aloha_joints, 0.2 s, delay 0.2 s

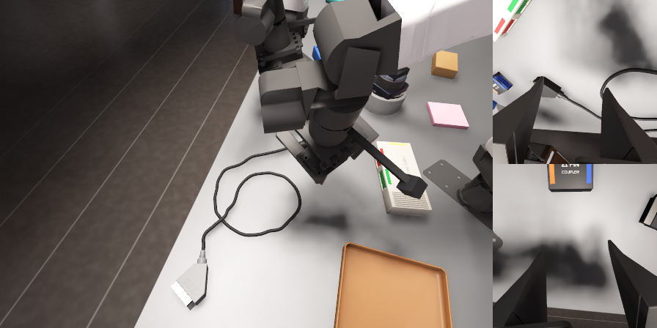R joints 36 -8 127 64 73 65, 168 -113 78, -21 21 -95, 50 86 8, 75. L joints 29 16 93 78 70 -59, 301 138 92, -27 -24 -93, 96 2 -29, 70. Camera 583 303 485, -31 -52 -80, -85 53 -1
[0.514, 0.280, 1.628, 1.363, 1.222, -1.023, 0.93, 0.624, -0.144, 2.215, 1.118, 1.270, 1.133, 1.00]

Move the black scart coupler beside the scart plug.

[0.658, 0.280, 1.675, 1.343, 1.131, -1.343, 0.93, 0.930, -0.141, 2.327, 0.960, 1.186, 1.594, 1.00]
